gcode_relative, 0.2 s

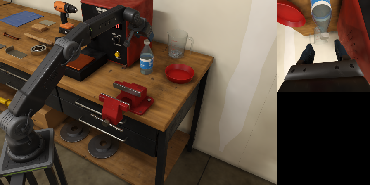R 575 400 234, 45 45 -77, -71 71 0, 61. Camera 277 -686 767, 19 76 -62, 97 -24 0

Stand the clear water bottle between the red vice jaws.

G91 G1 X3.0 Y2.3 Z-1.2
